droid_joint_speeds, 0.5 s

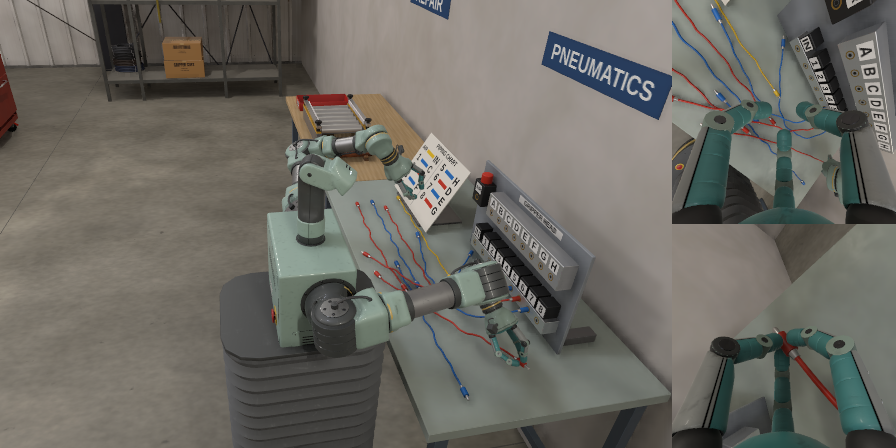R joints 96 -7 -133 72 -136 111 110, 591 -117 83, 32 -70 -64, -26 58 -77, 9, tips 0 -10 142, 13 4 144, -13 5 144. L joints 128 86 -101 124 -125 98 9, 448 433 329, 62 -1 -79, 79 0 62, 31, tips 0 24 147, 20 -12 147, -20 -11 146. Torso joints 404. Base. Camera -142 -981 1112, 19 83 -52, 98 -20 4

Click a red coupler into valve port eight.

[0.16, 0.09, 0.03, 0.46, -0.26, -0.28, 0.03, 1.00, 0.000, 0.000, 0.000, -0.002, 0.002, 0.000, 0.000, 0.000, 0.000, 0.00, 0.00, 0.00, 0.00, 0.00, 0.00, 0.00, 0.78, 0.000, 0.000, 0.000, 0.000, 0.000, 0.000, 0.000, 0.000, 0.000, 0.000, 0.000, 0.000, 0.000]
